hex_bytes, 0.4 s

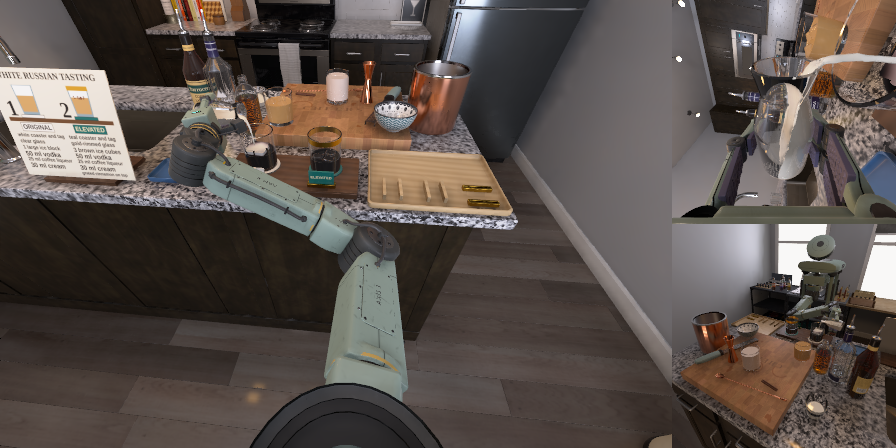R -293 270 658, -16 5 99, 14 99 -3, 54. Base. Head 5 45. Camera 427, 0 71 71, 100 0 0

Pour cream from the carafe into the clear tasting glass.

80E7F980080B7FE83AA18800800800800800
